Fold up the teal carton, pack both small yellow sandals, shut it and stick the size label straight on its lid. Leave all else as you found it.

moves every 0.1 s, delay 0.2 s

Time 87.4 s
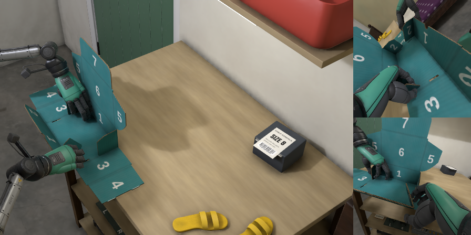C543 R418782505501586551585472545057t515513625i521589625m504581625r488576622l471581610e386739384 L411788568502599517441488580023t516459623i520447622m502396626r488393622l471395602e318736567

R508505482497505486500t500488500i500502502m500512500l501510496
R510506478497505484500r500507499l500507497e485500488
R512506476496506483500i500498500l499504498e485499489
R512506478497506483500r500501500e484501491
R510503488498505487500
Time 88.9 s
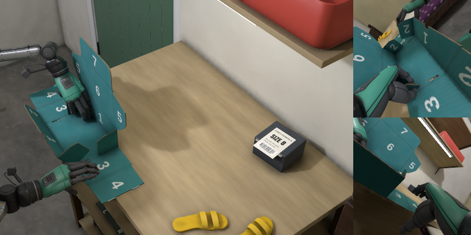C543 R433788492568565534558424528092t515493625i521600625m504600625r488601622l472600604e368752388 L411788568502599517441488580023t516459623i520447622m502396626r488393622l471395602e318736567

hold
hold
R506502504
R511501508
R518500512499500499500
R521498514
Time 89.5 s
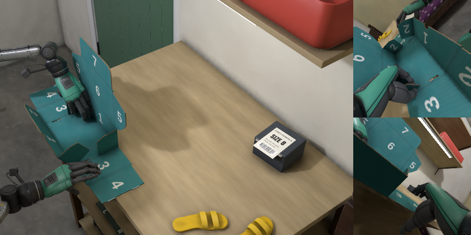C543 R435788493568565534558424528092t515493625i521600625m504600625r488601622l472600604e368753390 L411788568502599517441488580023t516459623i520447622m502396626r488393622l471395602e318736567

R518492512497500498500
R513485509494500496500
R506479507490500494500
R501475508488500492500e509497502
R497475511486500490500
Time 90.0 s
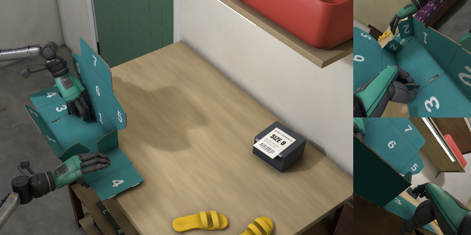C543 R441782498572563528554423535094t515491624i521600625m504600625r488601622l472600604e372754394 L411788568502599517441488580023t516459623i520447622m502396626r488393622l471395602e318736567

R494478515484499489500t501503500
R492481518484499489500t501504501
R490483519485500490500t501506501
R488486516486500491500t501507501
R486489511489500493500t501508502
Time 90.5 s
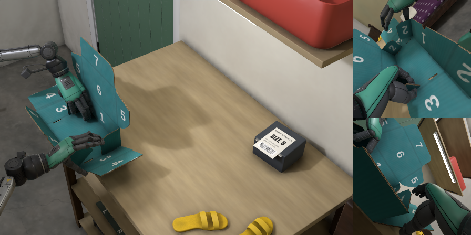C543 R438771504583554513540427555096t514489623i521600625m504600625r488601622l472600604e374755399 L412788568502598517441487579023t516459623i520447622m500396626r487393622l471395602e318736567

R484494501493500497500t501507502
R484498493497501501500t500501501
R490499489501502507500t500497500
R497498489503504512500
R503497488503505515500
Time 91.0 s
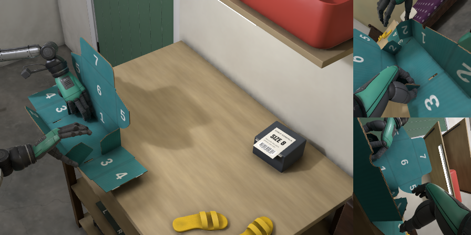C543 R430767504585552506537432563090t515495625i521600625m504600625r488601622l472600604e372756400 L411788568502598517440488579023t516459623i520447622m500395626r487393622l471395602e318736567

R505497489503506517500
R506496489503506518500e503499498
R506496490504506519500
R508496489504504519500
R510497488504503518500
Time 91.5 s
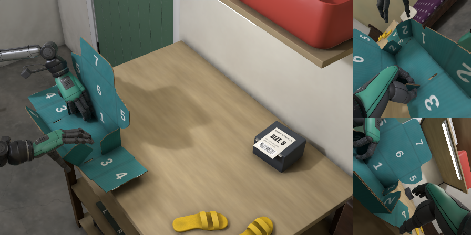C543 R430766497568574503560442555092t515493625i521600625m504600625r488601622l472600604e371756397 L411788568503598517440488579023t516459623i520447622m500395626r487393622l471395602e318736567

R514497485505499517500
R517498484506496517500
R519498483507494517500
R520498483507494517500
R521498483508494517500
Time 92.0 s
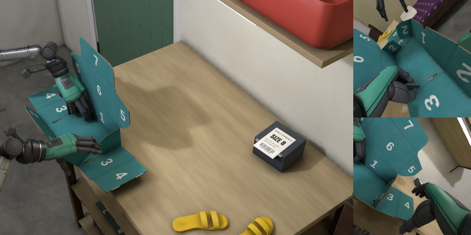C543 R435764489539591513576460551092t515493625i521600625m504600625r488601622l472600604e376749389 L411788568502598517440488579023t516459623i520447622m500395626r487393622l471395602e318736567

R521498483508493517500
R521498483508493517500
R520499483507493517500
R520501484508495517500
R520503485509496517500
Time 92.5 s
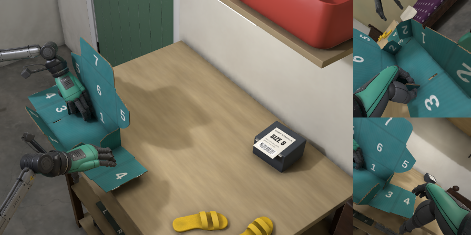C543 R443763480508596528578476557092t515493625i521600625m504600625r488601622l472600604e383733376 L411788568502598517440488579023t516459623i520447622m500395626r487393622l471395602e318736567

R518506486511498516500
R517510487512501515500
R516515488512503515500
R516515489512503515500
R515516490512503515500
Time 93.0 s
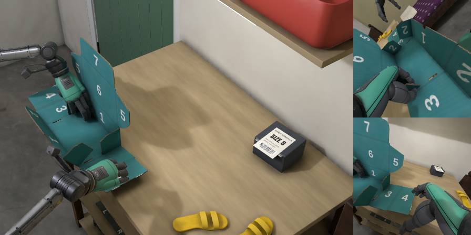C543 R451766473482587546582487556092t515493625i521600625m504600625r488601622l472600604e385727373 L411788568503598517440488579023t516459623i520447622m500395626r487393622l471395602e318736567

R514515490512503514500
R511513493509502511500
R508509496506501507500
R505505499503501504500
hold
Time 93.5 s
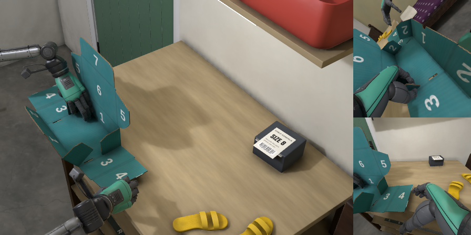C543 R455771469468572561585494552092t515493625i521600625m504600625r488601622l472600604e383734376 L411788568502598517440488579023t516459623i520447622m500395626r487393622l471395602e318736567

hold
R501501501
hold
R502502501t500497499i500503500m500503500r500504500l500503499
R502508502500499500500t500495499i500504499m500505500r500505500l500504498
R501515503500498501500i500503499
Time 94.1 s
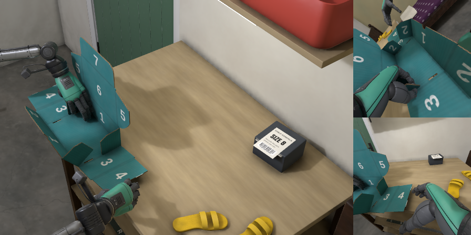C543 R456771468467570563586495551093t515493625i521601625m504601625r488601622l472601604e382735377 L411788568502598517440488579023t516459623i520447622m500395626r487393622l471395602e318736567

R501524504500497501500
R500529505499497500500
R495526511499497500500
R489517518
R485506525500500498500
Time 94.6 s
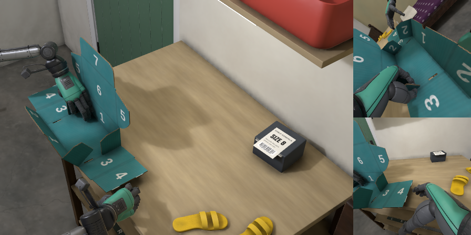C543 R455781470464570561584495555096t515488623i521605624m504605625r488606622l472604602e382740382 L411788568502598517440488579023t516459623i520447622m500395626r487393622l471395602e318736567

R482496528499501496500
R481488528499502493500
R481483527498503490500
R480483527499504488500
R479484526501505487500
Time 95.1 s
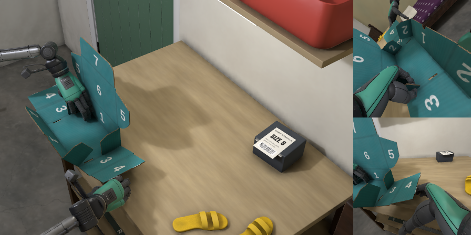C543 R446780482470574561584490554096t515488623i521605624m504605625r488606622l472604602e380740381 L411788568502598517440488579023t516459623i520447622m500395626r487393622l471395602e318736567

R478487524502507487500
R478489523503509486500i501500500
R478491522504511486500
R478493522505512487500
R478494523506512489500i501498500
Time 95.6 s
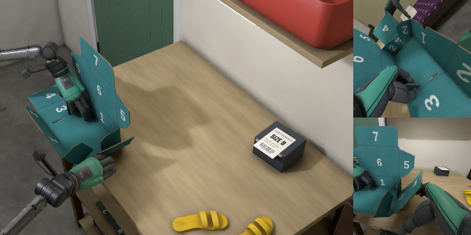C543 R436773494496576565585469542096t515488623i521605624m504605625r488606622l472604602e364751385 L411788568502598517440488579023t516459623i520447622m500395626r487393622l471395602e318736567

R480496524506512490500i501496501
R488496525502509492500i501495501e458514541
R497496525497505494500i500493502e486509531
R507496524492501495500i500492503e513507519
R512498522490499497500i500493502e528505513
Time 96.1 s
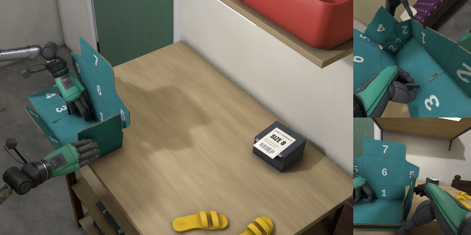C543 R427769504521569569585452522096t515488623i521602624m504605625r488606622l472604602e340761403 L411788568503598517440488579024t516459623i520447622m500395626r487393622l471395602e318736567

R513498518491499498500i501497501e528503509
R510499513493499498500e519502508
R506500507496499499500t500502501i501502500
hold
Ri501502499
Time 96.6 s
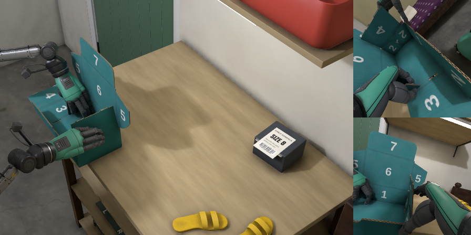C543 R432767512526576559581450529096t515487623i521595627m504605625r488606622l472604602e350764411 L411788568503598517440488579023t516459623i520447622m500395626r487393622l471395602e318736567

Rt501503501i501502499
R502502503i501503499
R503502505499499500500
R504502507497498500500i501501500
R504503509493496499500
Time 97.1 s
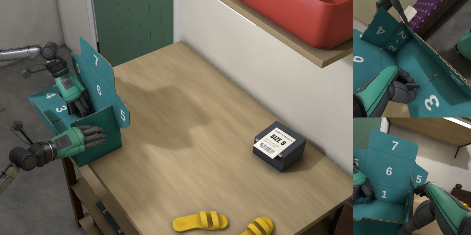C543 R432767513526577558581450530096t515488623i521598626m504605625r488606622l472604602e350764411 L411788568502598517440488579023t516459623i520447622m500395626r487393622l471395602e318736567

R502503511489493498500
R501503512486491498500i501499500
R500503512484490498500t501503501
R500504512483489498500i502499500
R499504512482489498500
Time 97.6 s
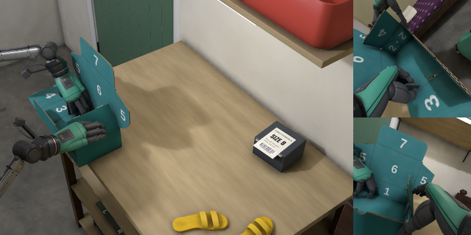C543 R432768516524585548576453545096t515488623i520598626m504605625r488606622l472604602e362763411 L411788568502598517440487579023t516459623i520447622m500395626r487393622l471395602e318736567

R499505511482490500500t501504501i502498501
R499506511482490501500
R499508510482490501500i502497501
R498508510482490501500t500504501i502497501
R497508509482491500500i501497501
